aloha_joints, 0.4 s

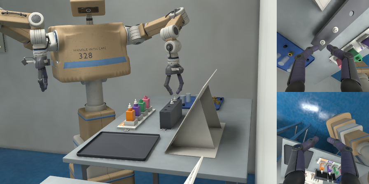R joints 140 54 -122 139 -76 25 14, 269 -326 1071, 0 0 -100, -92 40 0, 23, tips 0 -20 146, 0 20 146. L joints 116 37 -126 104 -66 14 -117, 395 309 983, 0 0 -100, 0 -100 0, 20, tips 0 19 146, 0 -18 147. Torso joints 557. Base. Camera 1822 -567 1357, -88 41 -21, 43 90 -5
[2.024, 0.654, -2.207, 1.812, -1.148, 0.250, -2.042, 0.16, 0.000, 0.019, 0.146, 0.000, -0.018, 0.147, 2.442, 0.946, -2.133, 2.432, -1.320, 0.432, 0.245, 0.18, 0.000, -0.020, 0.146, 0.000, 0.020, 0.146, 0.557, 0.000, 0.000, 0.000]

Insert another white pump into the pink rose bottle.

[1.953, 0.656, -2.221, 1.801, -1.104, 0.189, -2.047, 0.17, 0.000, 0.019, 0.146, 0.000, -0.019, 0.146, 2.442, 0.945, -2.133, 2.431, -1.320, 0.432, 0.245, 0.18, 0.000, -0.020, 0.146, 0.000, 0.020, 0.146, 0.557, 0.000, 0.000, 0.000]
